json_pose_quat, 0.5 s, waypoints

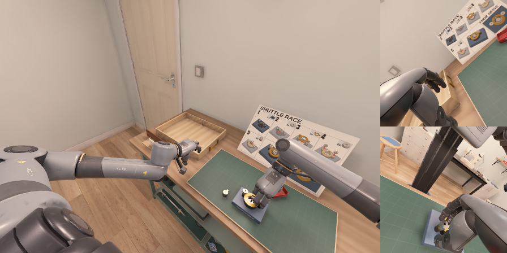R 529 -60 876, 0 0 -100, -88 47 0, 31, tips 17 23 123, 26 70 125, 6 71 125, -13 40 67. L 549 281 925, 34 4 -94, -92 21 -33, 69, tips 16 -4 124, 27 -89 125, 6 -89 125, -13 -40 67. Camera 126 45 1440, 71 41 -57, 50 -87 0
{"right": {"position": [0.529, -0.060, 0.876], "rotation": [0.002, 0.516, -0.856, -0.001], "gripper": 0.031, "thumb": [0.017, 0.023, 0.123], "index": [0.026, 0.070, 0.125], "middle": [0.006, 0.071, 0.125], "ring": [-0.013, 0.040, 0.067]}, "left": {"position": [0.549, 0.281, 0.925], "rotation": [0.149, -0.623, 0.763, -0.092], "gripper": 0.069, "thumb": [0.016, -0.004, 0.124], "index": [0.027, -0.089, 0.125], "middle": [0.006, -0.089, 0.125], "ring": [-0.013, -0.040, 0.067]}}

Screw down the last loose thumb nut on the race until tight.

{"right": {"position": [0.530, -0.061, 0.876], "rotation": [0.002, 0.648, -0.762, 0.002], "gripper": 0.020, "thumb": [0.018, 0.034, 0.121], "index": [0.025, 0.063, 0.123], "middle": [0.006, 0.066, 0.123]}, "left": {"position": [0.549, 0.280, 0.925], "index": [0.028, -0.090, 0.125], "ring": [-0.013, -0.041, 0.066]}}
